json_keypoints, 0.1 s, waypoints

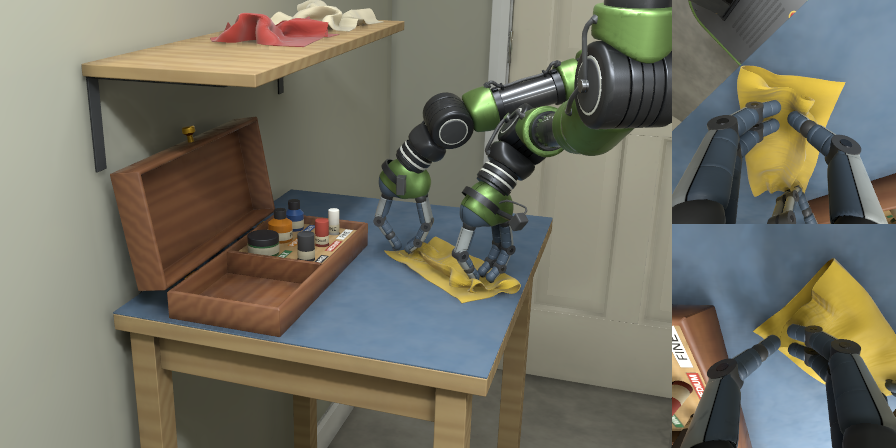R 421 -110 28, -1 0 -100, -100 -7 0, 7, tips 0 -13 145, 12 12 146, -12 11 146. L 268 -16 28, 3 -4 -100, 71 71 0, 7, tips 0 13 145, 12 -12 146, -12 -12 146. Base. Camera 92 1270 559, 30 -90 -33, -95 -31 0
{"right": {"points": [421.2, -109.8, 148.1, 434.2, -108.7, 28.0, 407.1, -110.6, 28.2], "thumb": [0.0, -12.5, 145.3], "index": [11.5, 12.1, 146.4], "middle": [-11.5, 11.3, 146.3]}, "left": {"points": [264.2, -11.1, 147.4, 278.0, -6.2, 27.6, 258.7, -25.5, 27.7], "thumb": [0.0, 12.6, 145.1], "index": [11.5, -11.9, 146.3], "middle": [-11.5, -11.7, 146.5]}, "base": [0.0, 0.0, 0.000]}

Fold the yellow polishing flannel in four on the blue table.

{"right": {"points": [421.0, -109.4, 141.4, 434.3, -108.3, 21.3, 406.7, -110.2, 21.4], "thumb": [0.0, -13.2, 145.6], "index": [11.5, 12.5, 146.5], "middle": [-11.5, 10.9, 145.6]}, "left": {"points": [263.8, -10.7, 141.7, 278.0, -5.5, 21.8, 257.9, -25.5, 22.0], "thumb": [0.0, 13.5, 145.4], "index": [11.5, -12.6, 146.5], "middle": [-11.5, -12.3, 146.7]}}
